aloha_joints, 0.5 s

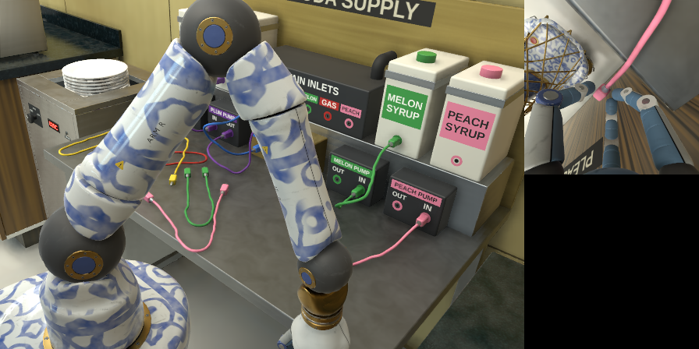R joints 29 29 -27 132 47 25 -20, 288 -266 -17, 11 1 -99, 24 -97 2, 21, tips 0 -35 146, 8 4 147, -9 5 147. Torso joints 475. Base. Camera -177 -522 648, 66 57 -49, 67 -74 4
[0.511, 0.507, -0.469, 2.308, 0.822, 0.438, -0.354, 0.14, 0.000, -0.035, 0.146, 0.008, 0.004, 0.147, -0.009, 0.005, 0.147, 0.475, 0.000, 0.000, 0.000]

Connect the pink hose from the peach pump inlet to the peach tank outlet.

[0.539, 0.523, -0.434, 2.314, 0.859, 0.412, -0.389, 0.15, 0.000, -0.036, 0.146, 0.009, 0.005, 0.147, -0.009, 0.005, 0.147, 0.475, 0.000, 0.000, 0.000]
